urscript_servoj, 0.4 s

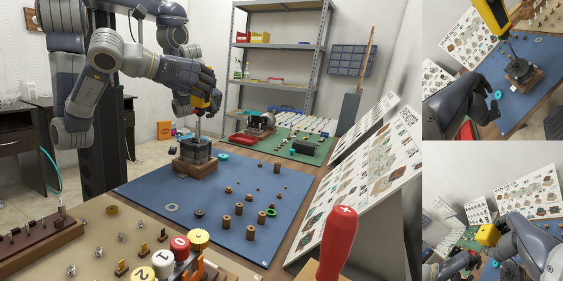R joints 34 10 -25 125 65 -82 38, 400 -44 282, -8 94 -34, 100 9 1, 36, tips 16 21 124, 21 72 125, 4 72 125, -12 72 122, -27 68 109. L joints 72 14 -103 140 1 -102 21, 324 101 143, 0 0 -100, -97 26 1, 9, tips 17 -30 106, 18 -65 108, 6 -43 74, -10 -40 66, -21 -39 59. Torso joints 619. Base. Camera 764 -585 332, -49 82 -32, 85 53 6
servoj([0.5968, 0.1698, -0.4371, 2.1877, 1.1326, -1.4265, 0.6548]) # right
rq_move(160) # right
set_thumb([0.016, 0.021, 0.124]) # right
set_index([0.021, 0.072, 0.125]) # right
set_middle([0.004, 0.072, 0.125]) # right
set_ring([-0.012, 0.072, 0.122]) # right
set_little([-0.027, 0.068, 0.109]) # right
servoj([1.2604, 0.2360, -1.7958, 2.4495, 0.0210, -1.7837, 0.3619]) # left
rq_move(230) # left
set_thumb([0.017, -0.030, 0.106]) # left
set_index([0.018, -0.065, 0.108]) # left
set_middle([0.006, -0.043, 0.074]) # left
set_ring([-0.010, -0.040, 0.066]) # left
set_little([-0.021, -0.039, 0.059]) # left
set_torso([0.619])
set_base([0.000, 0.000, 0.0000])

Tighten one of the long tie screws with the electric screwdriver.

servoj([0.5948, 0.1643, -0.4397, 2.1822, 1.1236, -1.4302, 0.6537]) # right
rq_move(198) # right
set_thumb([0.016, 0.060, 0.109]) # right
set_index([0.020, 0.051, 0.119]) # right
set_middle([0.004, 0.060, 0.122]) # right
set_ring([-0.012, 0.066, 0.120]) # right
set_little([-0.027, 0.067, 0.109]) # right
servoj([1.2544, 0.2313, -1.7871, 2.4490, 0.0195, -1.7859, 0.3568]) # left
rq_move(231) # left
set_index([0.017, -0.064, 0.108]) # left
set_middle([0.006, -0.044, 0.074]) # left
set_ring([-0.010, -0.040, 0.065]) # left
set_little([-0.021, -0.039, 0.060]) # left
